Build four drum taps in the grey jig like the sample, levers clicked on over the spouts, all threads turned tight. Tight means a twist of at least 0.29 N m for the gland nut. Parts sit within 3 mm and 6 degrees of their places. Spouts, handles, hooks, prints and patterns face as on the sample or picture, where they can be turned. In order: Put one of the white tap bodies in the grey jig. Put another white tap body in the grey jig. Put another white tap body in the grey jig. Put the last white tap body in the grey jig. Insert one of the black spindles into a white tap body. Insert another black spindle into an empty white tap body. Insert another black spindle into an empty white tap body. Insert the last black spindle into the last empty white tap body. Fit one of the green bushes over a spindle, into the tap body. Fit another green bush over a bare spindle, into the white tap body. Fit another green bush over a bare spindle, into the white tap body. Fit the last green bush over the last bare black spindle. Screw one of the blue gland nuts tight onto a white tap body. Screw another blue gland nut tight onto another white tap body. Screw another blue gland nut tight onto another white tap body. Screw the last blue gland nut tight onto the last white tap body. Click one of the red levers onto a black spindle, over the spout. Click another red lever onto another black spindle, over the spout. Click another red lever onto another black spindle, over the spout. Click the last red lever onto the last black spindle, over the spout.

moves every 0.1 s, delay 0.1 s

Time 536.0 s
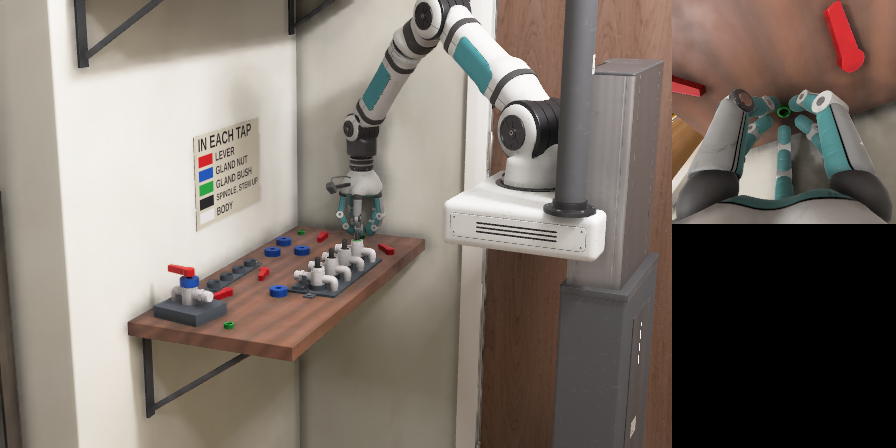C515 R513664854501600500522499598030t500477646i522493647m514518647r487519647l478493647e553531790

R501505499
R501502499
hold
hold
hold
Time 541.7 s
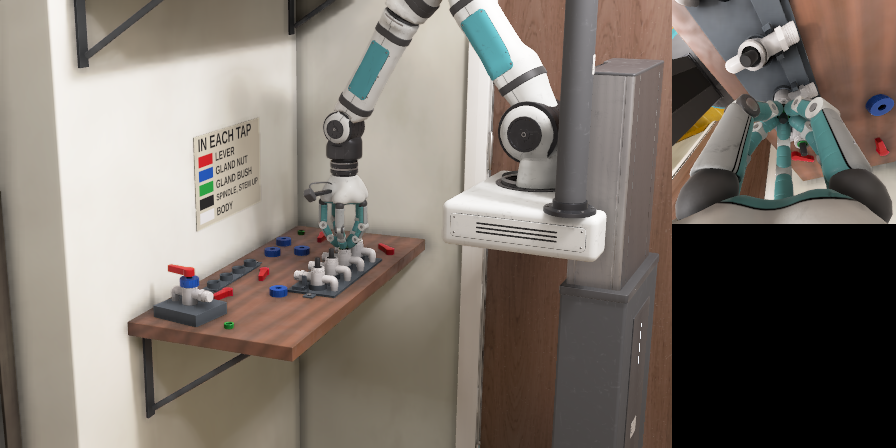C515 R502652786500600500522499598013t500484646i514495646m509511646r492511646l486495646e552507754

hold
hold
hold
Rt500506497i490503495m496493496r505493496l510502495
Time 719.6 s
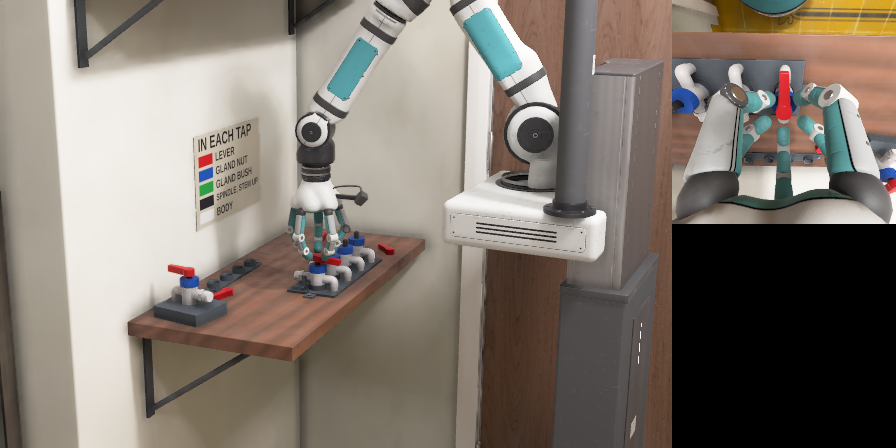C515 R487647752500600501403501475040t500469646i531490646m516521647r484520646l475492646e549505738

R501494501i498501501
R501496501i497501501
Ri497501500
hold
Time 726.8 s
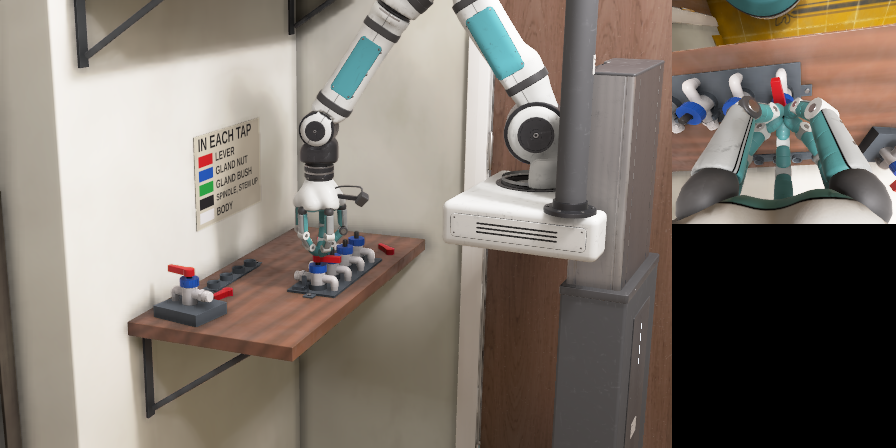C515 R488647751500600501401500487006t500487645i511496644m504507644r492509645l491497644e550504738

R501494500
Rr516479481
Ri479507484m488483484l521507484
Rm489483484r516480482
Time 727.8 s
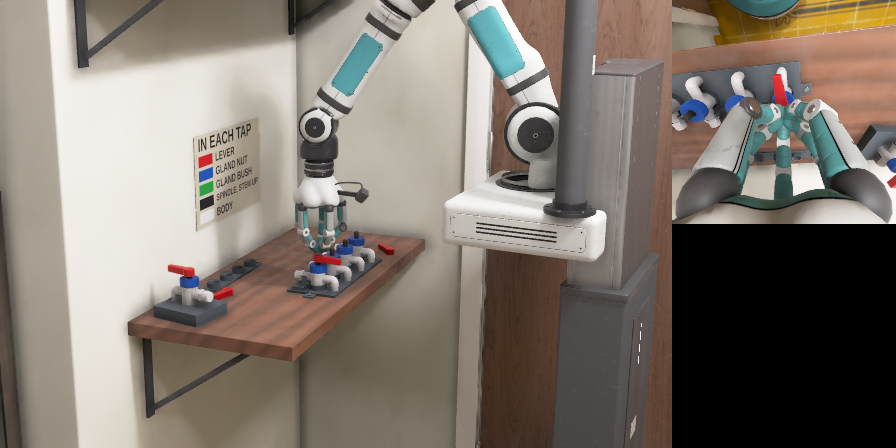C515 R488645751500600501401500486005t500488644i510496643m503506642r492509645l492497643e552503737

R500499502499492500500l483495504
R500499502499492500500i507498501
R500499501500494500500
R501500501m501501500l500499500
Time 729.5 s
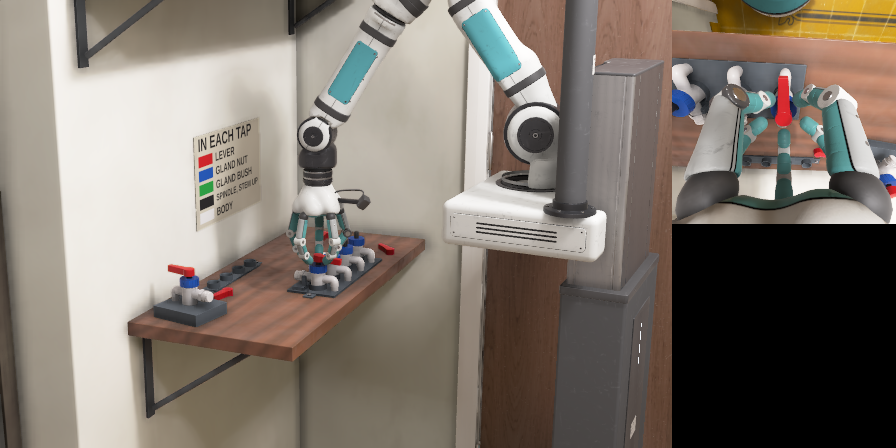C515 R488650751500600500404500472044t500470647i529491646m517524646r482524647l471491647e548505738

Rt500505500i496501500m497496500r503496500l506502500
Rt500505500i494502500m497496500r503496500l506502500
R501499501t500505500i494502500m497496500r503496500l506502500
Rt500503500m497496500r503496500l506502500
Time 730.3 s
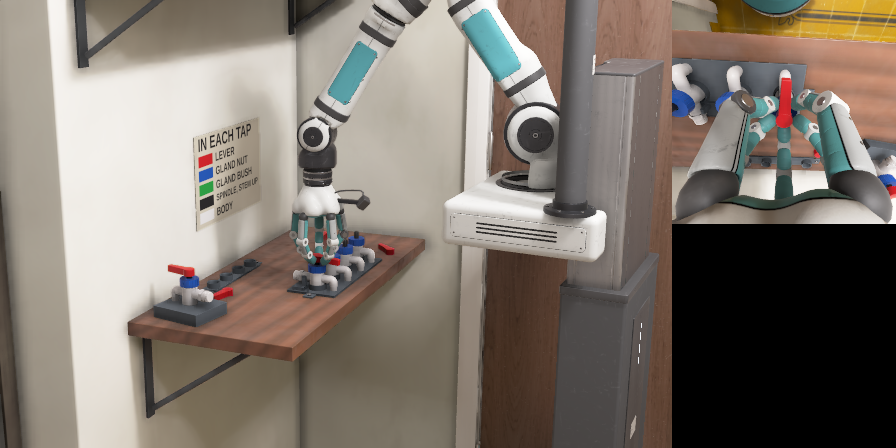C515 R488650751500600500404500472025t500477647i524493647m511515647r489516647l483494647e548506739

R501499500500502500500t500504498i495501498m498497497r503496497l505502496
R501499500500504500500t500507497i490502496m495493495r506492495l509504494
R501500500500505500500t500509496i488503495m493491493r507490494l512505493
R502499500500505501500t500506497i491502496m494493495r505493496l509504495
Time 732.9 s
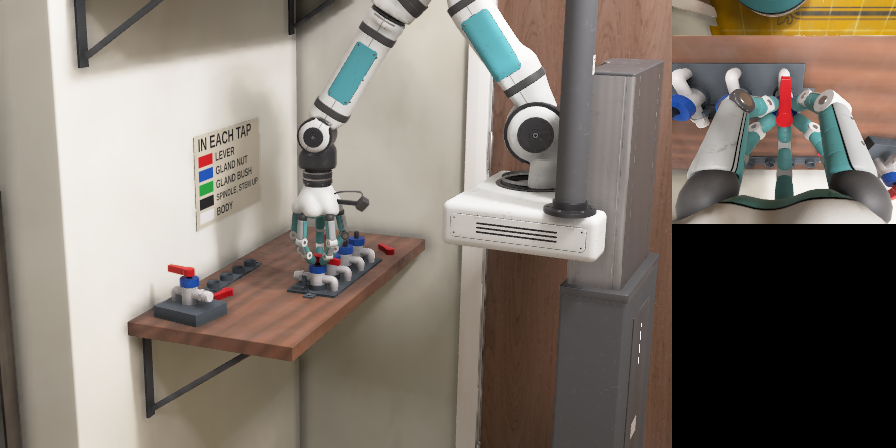C515 R488650751500600500403500477025t500477647i524494646m512515647r489516646l484494647e547506738

R502495501i507497500m505508500r494507500l489497500
R501491500t500496500i504498500
R501489500i501499500
R501490500t500501500i498500500m501502500l498500500
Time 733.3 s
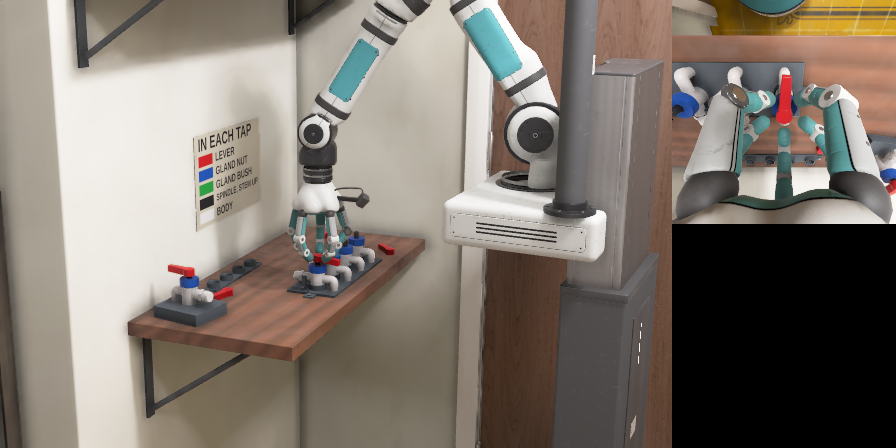C515 R488648751500600500403500477041t500470647i530491646m516522646r484522646l474491647e549505738

R501492501
R501495501
hold
hold
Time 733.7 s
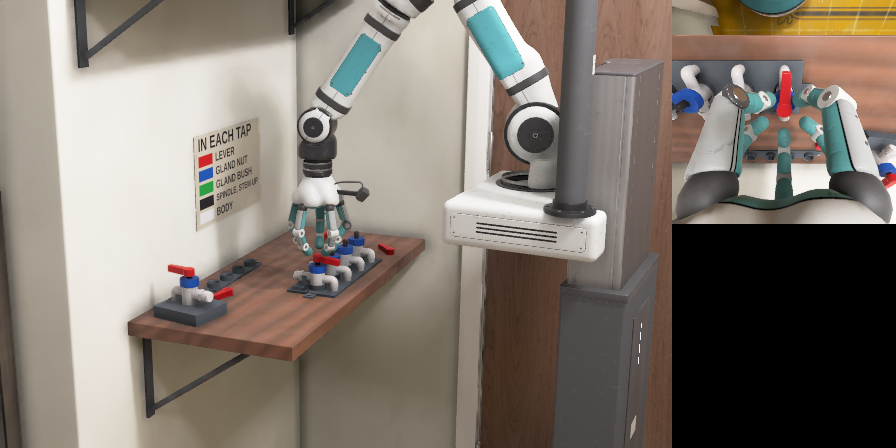C515 R488645752500600500403500477042t500471647i528491646m517523646r483523646l473491647e551504738

R502499499500503500500t500502500i499500500m499499500r500499500l502501500
R503499498500505500500t500505500i496501500m497496500r502496500l505502500
R503499499500504500500t500508500i493502500m495493500r505494500l508503500
Rt500510500i490503500m494491500r506492500l511503500
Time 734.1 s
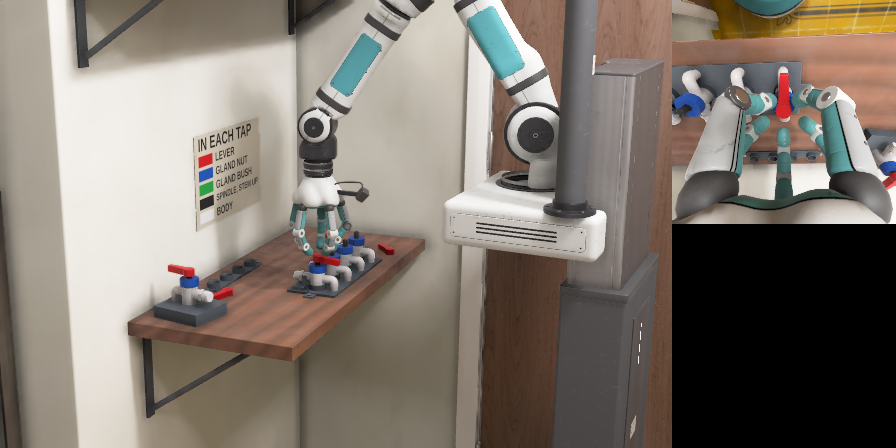C515 R488645751500600501402500481037t500474647i526491646m516521647r484521646l475492647e551503738

Rt500511500i489504500m493490500r507491500l512504500
R501500500t500505500i489503500m497496500r506492500l506502499
Rt500505500i495502500m497496500r503496500l505502499
Ri497501499m499499499
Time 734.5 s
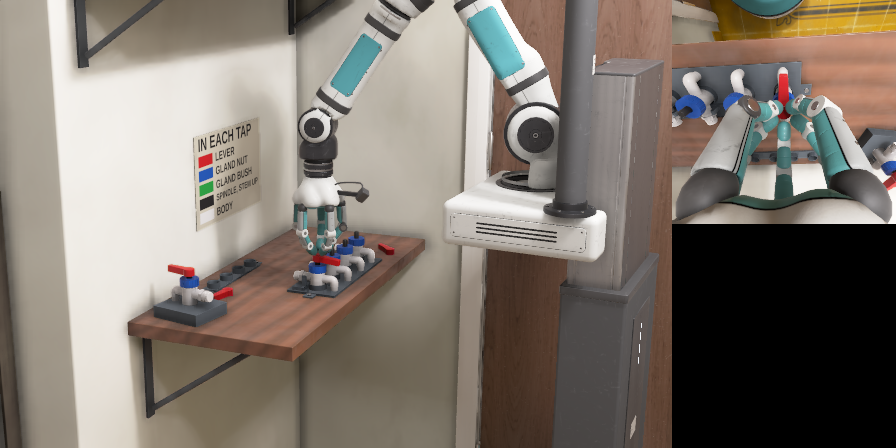C515 R488645751500600501402500482016t500484647i515495647m510513647r491512647l486495647e551503737

Rt500506497i494502496m494492496r504494496l509503496
R502500501t500501500i499500500m499499500r501498500l501500500
Rt500504498i495502497m497495497r504495497l505502497
R501501500t500504498i494502497m497496497r504495497l505502497
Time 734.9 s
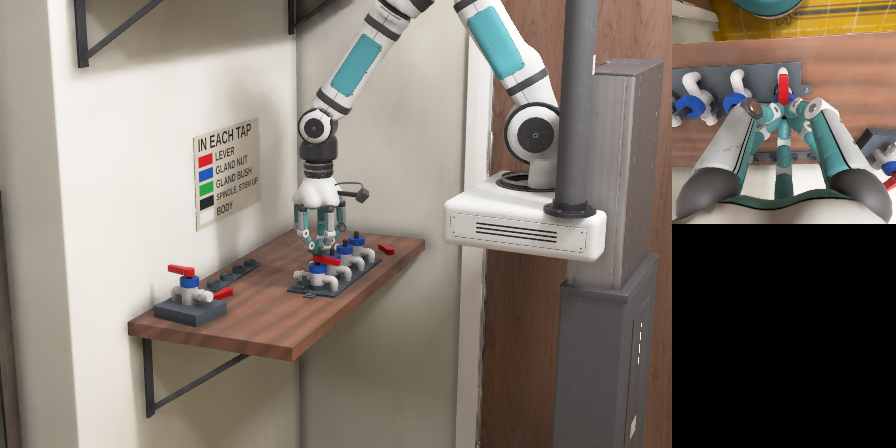C515 R488646751500600501402500482009t500487646i512496646m507510646r493510646l489496646e551503738

R501501500t500500501i501500501m500500501r500500501l499500501
R501501500t500501500i499500500m499499500r501498499l502501500
R501502501t500502499i498501499m498498499r502497498l503501499
R501502501t500500499i500500501m500501500r499500500l499500500
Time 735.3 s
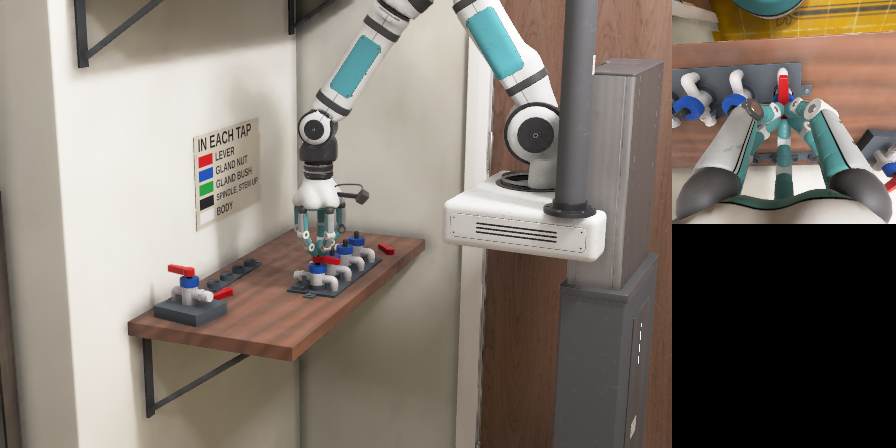C515 R488646751500600501402500482008t500488647i512496646m507510646r493510646l489497646e550504738

Rt500499500r499501500
R502501500m500501501r499501501
hold
hold
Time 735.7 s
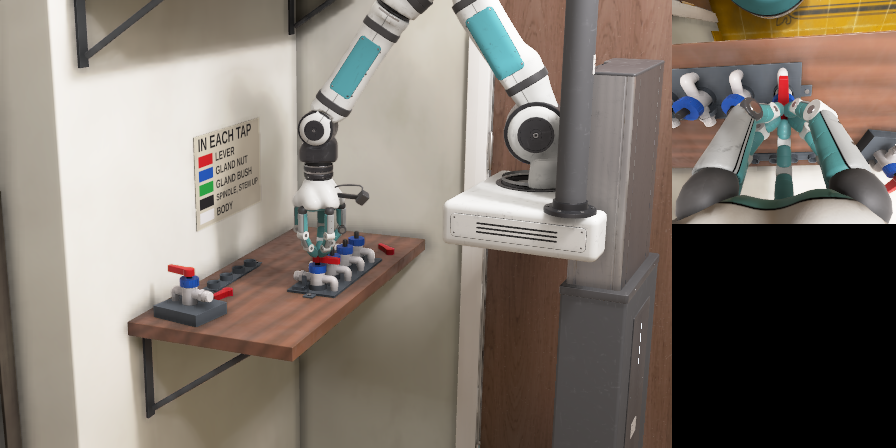C515 R488647751500600501402500482010t500487646i511496646m508511647r493510646l489496646e550504738

R501503501
R501505501
R502507500t500501500
R502509500
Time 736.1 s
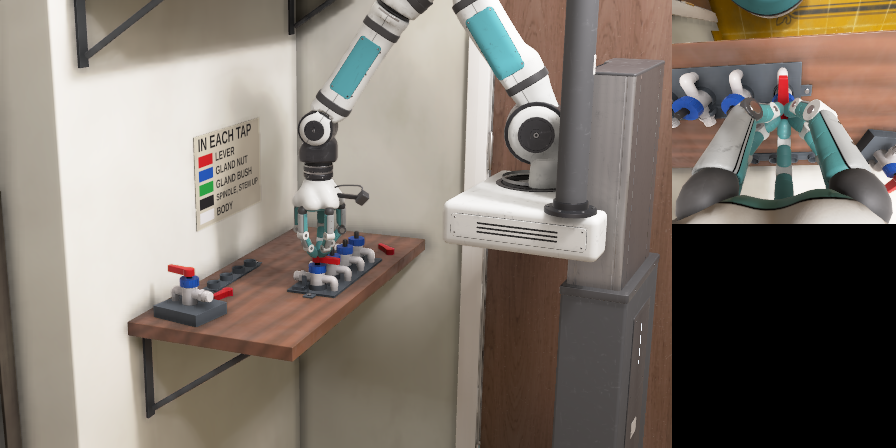C515 R488647751500600501402500482010t500487646i512496646m508511647r493510646l488496646e550504738

R502511501l499500501
R501511501t500501500
Ri501501501r498501502
hold
R501508501
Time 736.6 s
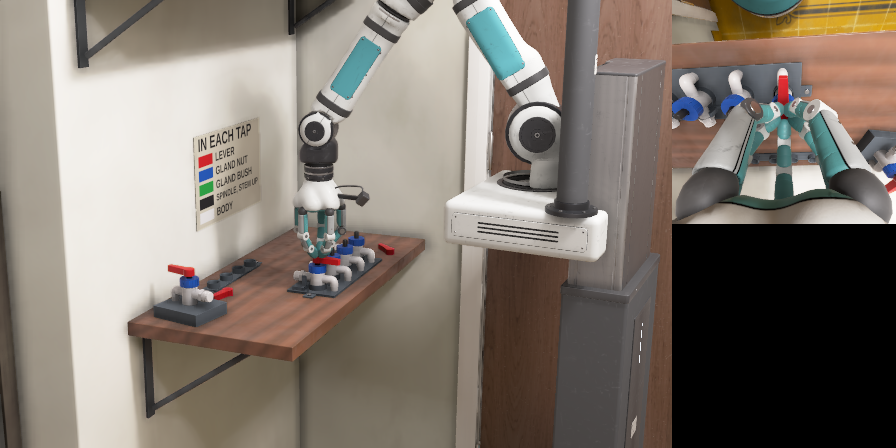C515 R488647751500600501402500482009t500487647i512496646m508511647r493510646l489496646e549504738

R502505501r498502502
R502502501l499500501
R501498501t500501500l499500501
R501496500t500501500
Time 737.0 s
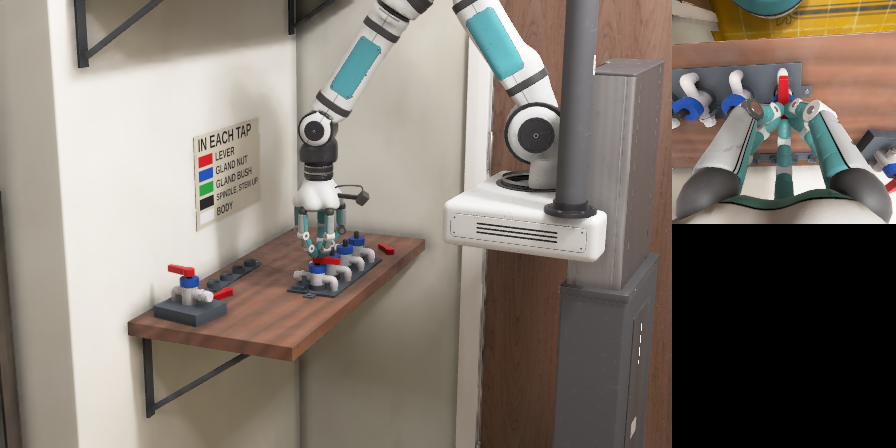C515 R488647751500600501402500482010t500487647i511496647m508511647r493510647l488496647e550504738

R501495500t500501500i501500500
Ri500500499r500499500
R502498501r501499499
hold
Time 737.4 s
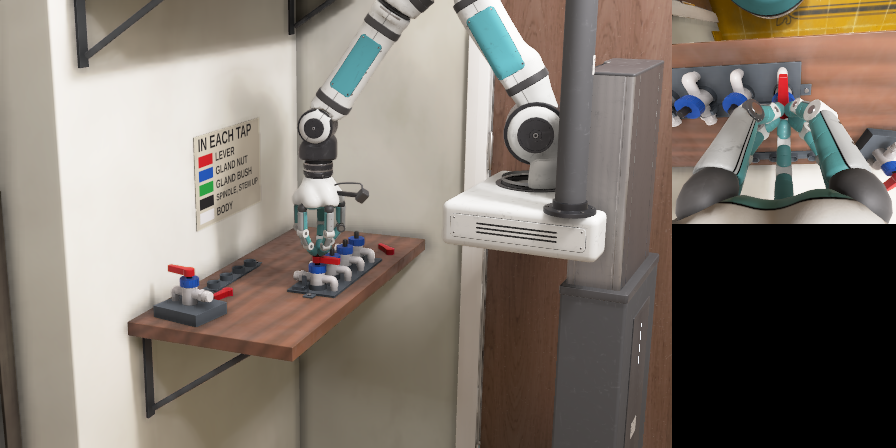C515 R488645751500600501402500482010t500488647i512497647m508511647r492511648l487496647e551504738

Rt500500499
R502498501500501500500t500499499i500499500m501500499r500500499
R506493508500509500500t500495499i504498500m503503499r498503499l496498499
R511489517500518500500t500492500i507497500m505506499r496506499l493497499
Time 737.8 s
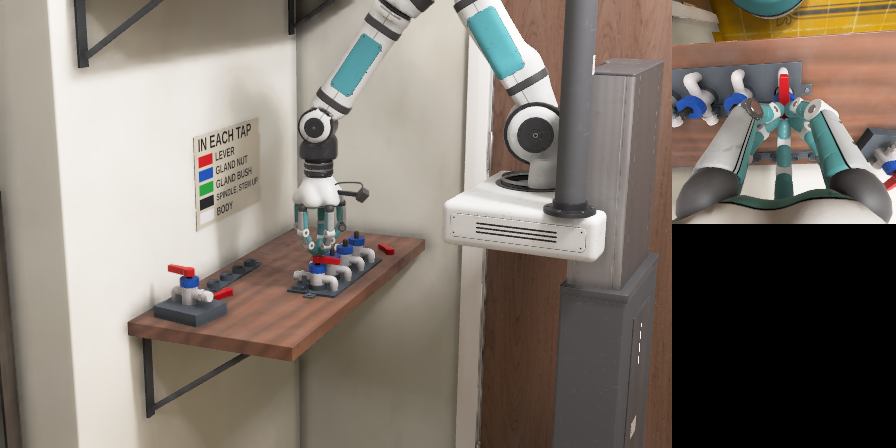C515 R488645751500600501401500484010t500487646i513496646m508511647r492511647l487496647e551503738

R516489526500527501500t500490500i510497500m506508500r494509500l490497499
R519493530500535501500t500489501i511496501m507510501r493510501l489496501
R520496533500540500500t500490501i511497501m506509501r493509501l489497501
R521498533500543500500t500493500
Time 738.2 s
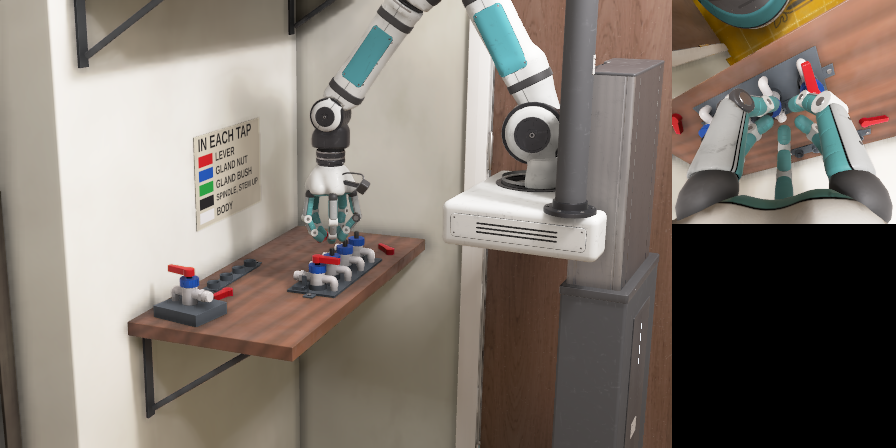C515 R495641763500600500404500528033t500475647i523492647m514519646r486520646l477492646e557501740

R520498532500545500500i504499500
R519499530500545500500
R518499529500545500500
R518499528501545500500
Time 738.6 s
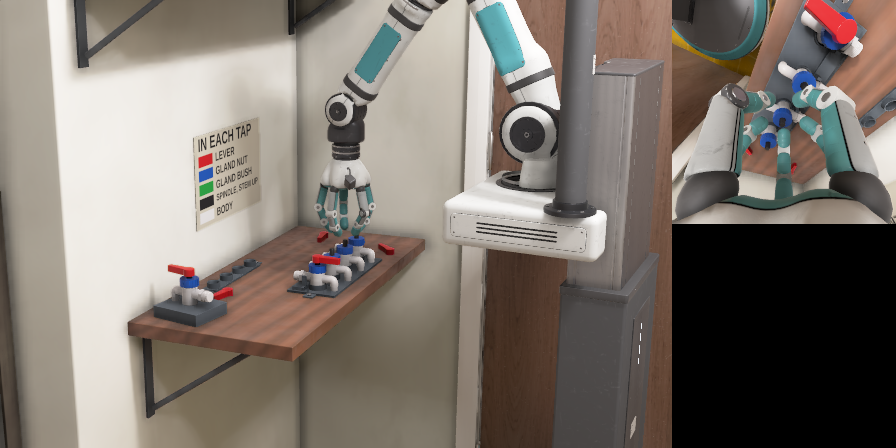C515 R503641776500600500442500581043t500470646i528491647m517524647r483524647l472491647e561500745

R518499527501545500500
R517500526500544500500
R517499527500544500500
R517499527500545500500
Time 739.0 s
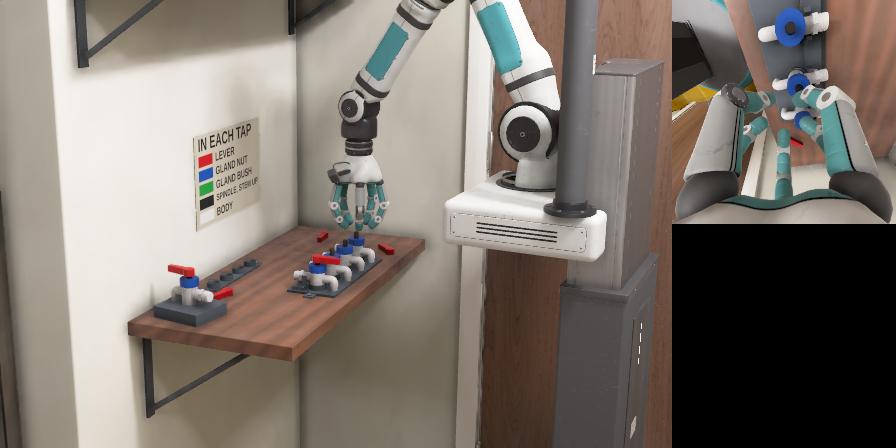C515 R510641788500600500505500600044t500470646i528491647m517524647r482524647l471491647e563500749

R517499526501545500500
R517500526501545500500
R517501527500545500500
R517502528500545500500
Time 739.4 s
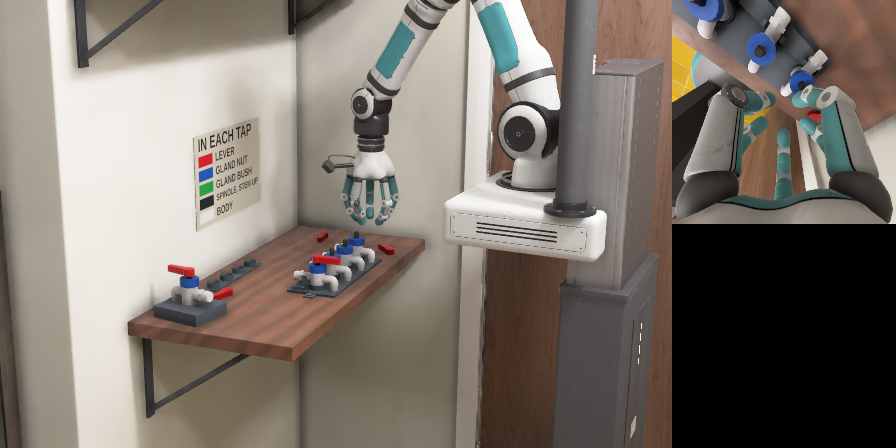C515 R517641799500600500567500575044t500470646i528491647m517524647r482524647l471491647e565501753

R517506528500545500500
R517510527501544500500
R516515525501543500500
R515520522500542500500
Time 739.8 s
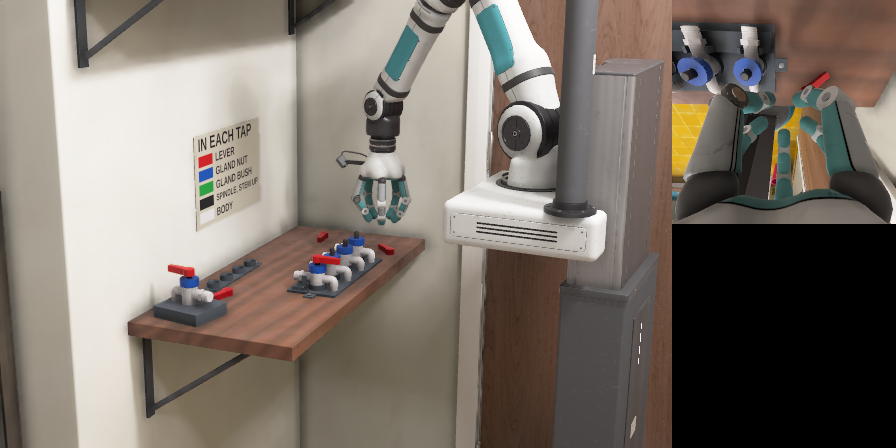C515 R524645811500600500598500517044t500470646i528491647m517524647r482524647l471491647e566503760

R512524518500539500500
R509526513501533500500
R505523507501525500500
R503517503501518500500
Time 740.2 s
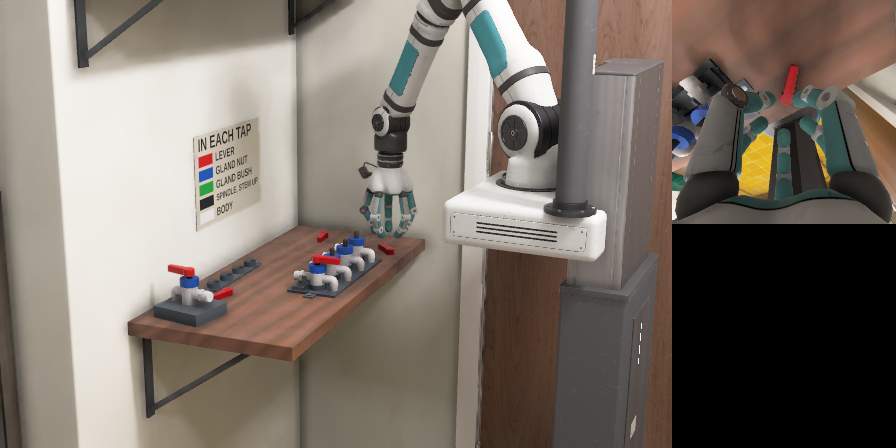C515 R528655819500600500593500464044t500470646i528491647m517524647r482524647l471491647e563509770

R502510501500510500500
R502505500500505500500
hold
hold
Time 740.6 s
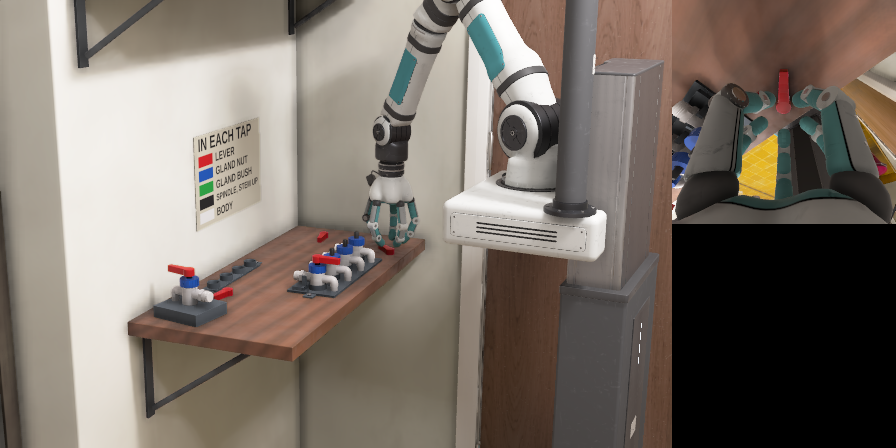C515 R529660819500600500587500451044t500470646i528491647m517524647r482524647l471491647e561512774

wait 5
R500500499
hold
hold
hold
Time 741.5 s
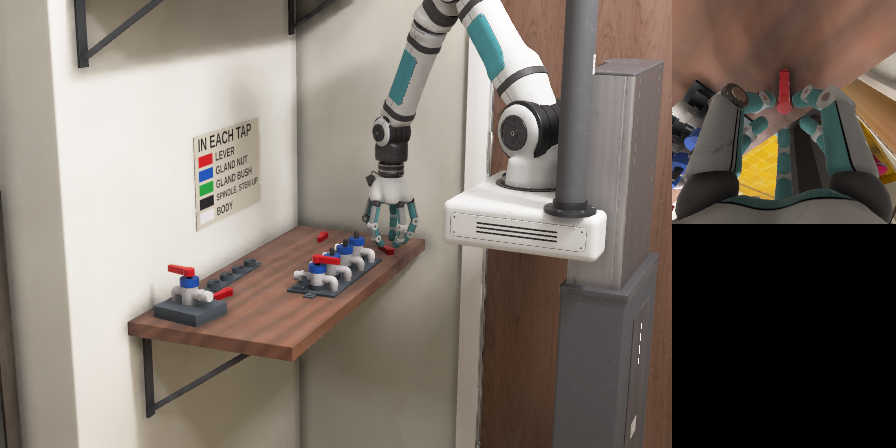C515 R529660819500600500587500451044t500470646i528491647m517524647r482524647l471491647e561512774

R501503500
R501507500
R500509500
R500509500
R501508499
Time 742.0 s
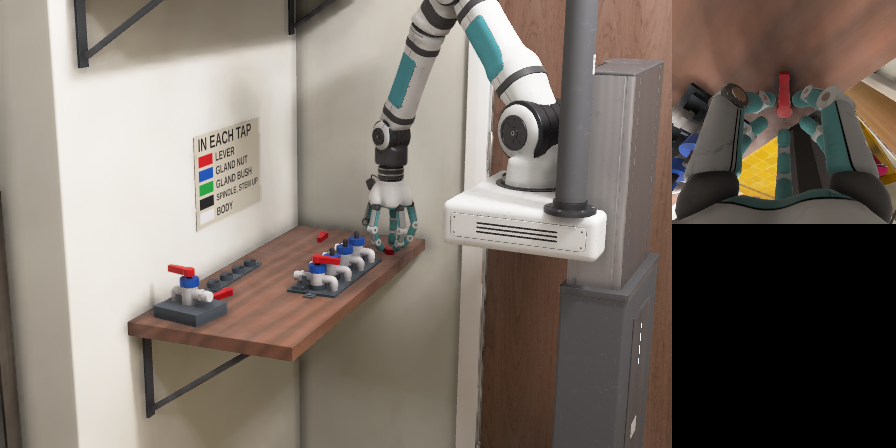C515 R529662819500600500587500451044t500470646i528491647m517524647r482524647l471491647e560513775

R501505500
R501502500
hold
hold
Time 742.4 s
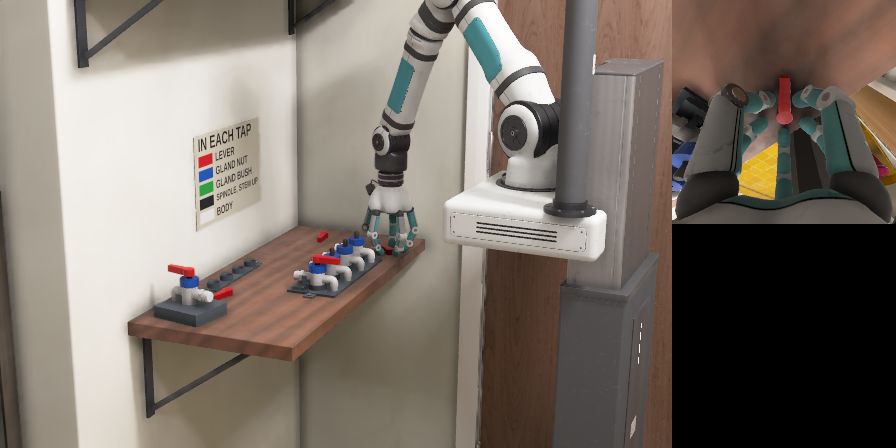C515 R529665819500600500587500451044t500470646i528491647m517524647r482524647l471491647e559515777

R501500499t500501500i498500500m499498500r501498500l502500500
Rt500504500i495501500m497495500r503496500l506502500
Rr503496500
Rt500504501i495502500m496495500r503496500l506502500
Rt500504501i494502500m496495500r503496500l506502500
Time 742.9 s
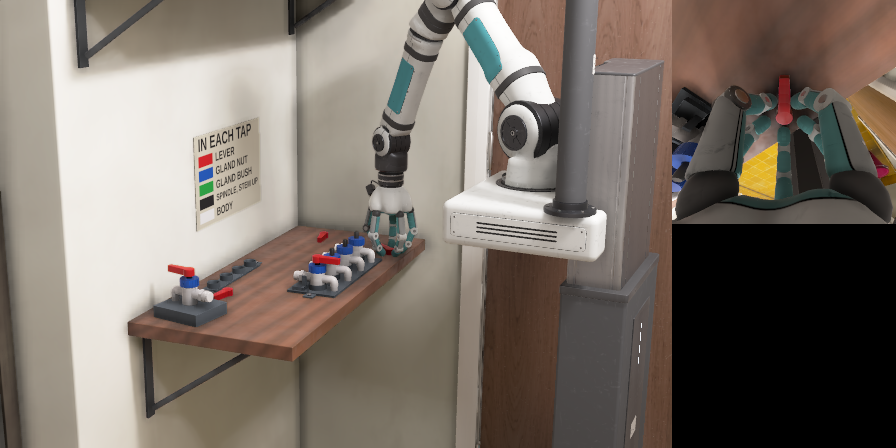C515 R529665819500600500587500451036t500473646i524492647m515520647r485521647l476492647e559515777

Rt500505500m496495500r503496500l506502500
Rt500506499i494502499m496495499r503495499l506502499
Rt500501499i499500499m496495499r504495499l506502499
Ri500499499m496495500r503496500l506502500
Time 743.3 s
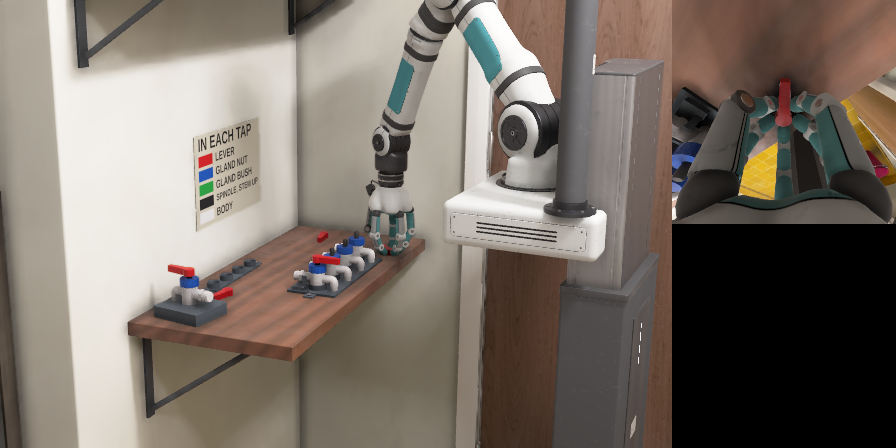C515 R529665819500600500587500451025t500478647i521495647m511515647r488516647l482494647e559515777

Rt500503499i496500498m499498499r501498499l503501499
Rt500507497i490502496m497495496r503496497l506502496
Rt500510496i485504494m494492493r506492494l511504493
R500499500t500510495i485504493m492490493r507490493l512504492
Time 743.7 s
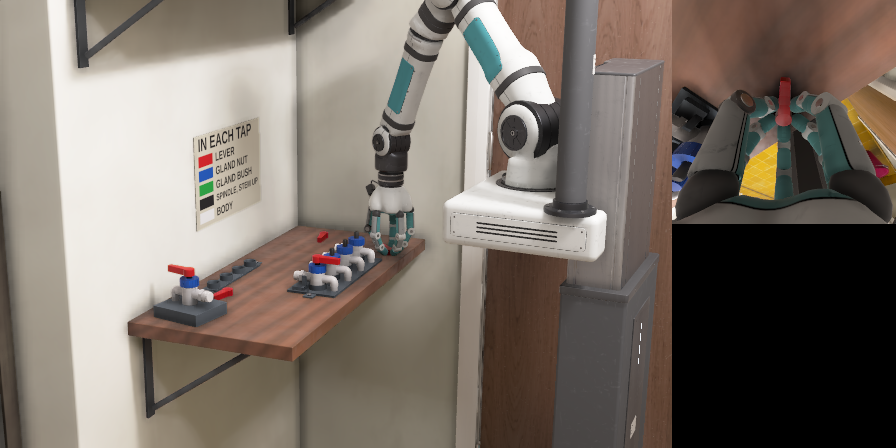C515 R529665819500600500587500451022t500478647i520495647m510513647r489515647l483494647e559515777

R500496500500499500500t500509496i486502494
R501491499500490500500m493491494
R501486499500480500500r506491495l511505494
R500482499500470500500
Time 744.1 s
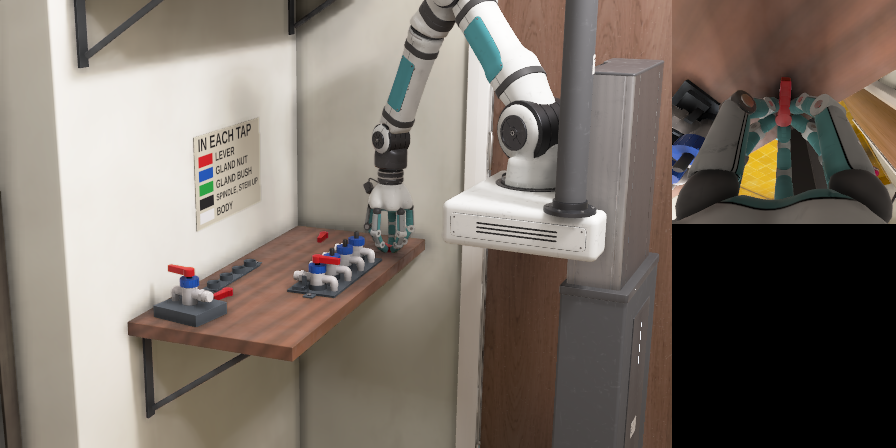C515 R529663819500600500592500460021t500479646i519496647m510513646r489515646l484494646e559514776

R499480499500464500500
R499481498500459500500
R499482498500456500500
R498483497500455500500
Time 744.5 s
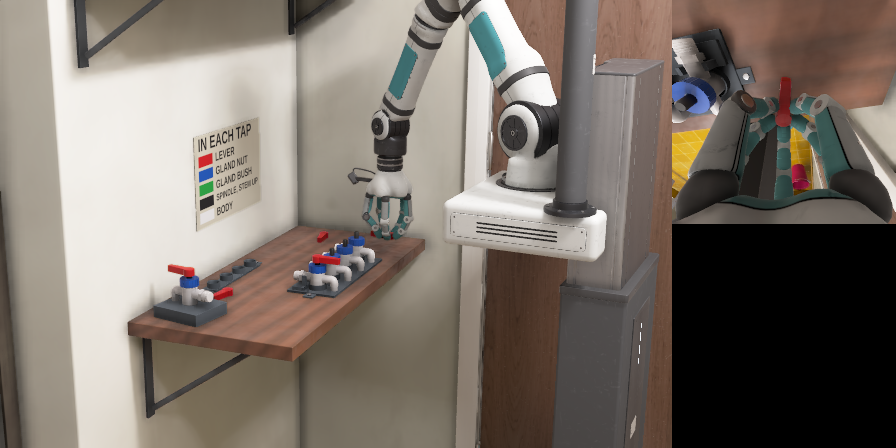C515 R528655819500600500599500515021t500479646i519496647m510513646r489515646l484494646e562510771

R497484497500456500500i487500494l511506494
R497485496500456500500
R496485496500455500500
R495487494500455499500
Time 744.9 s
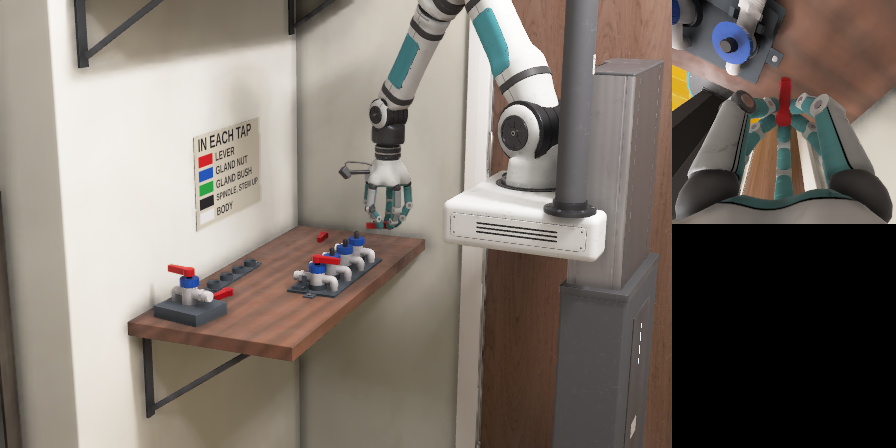C515 R526649817500600501569500573021t500479646i519496647m510513646r489515646l484494646e564506767

R494488494500455499500
R493490493499455500500
R492491493499455500500
R491493492500455500500i486499494m492492494
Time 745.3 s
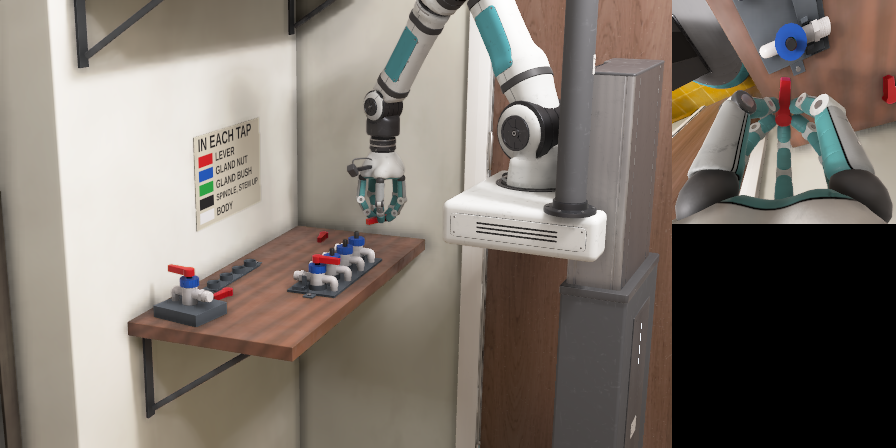C515 R523644814500600500508500600021t500479646i519496647m510513646r489515646l484494646e565504763

R491495491500455500500
R490497490500456500500
R489498490500456500500
R489499490500455500500
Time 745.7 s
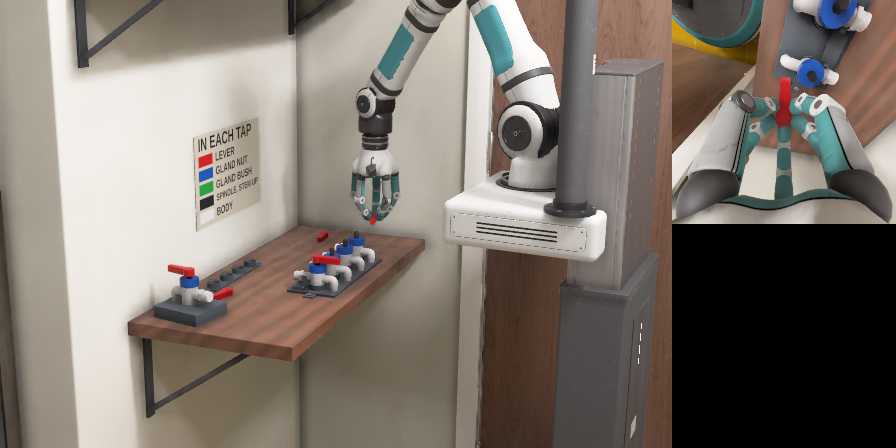C515 R518642811500600501445500583021t500479646i519496647m510513646r489515646l484494646e564504760

R489500489499455500500
R489501489499456500500
R488502489500458500500
R489503490500462500500
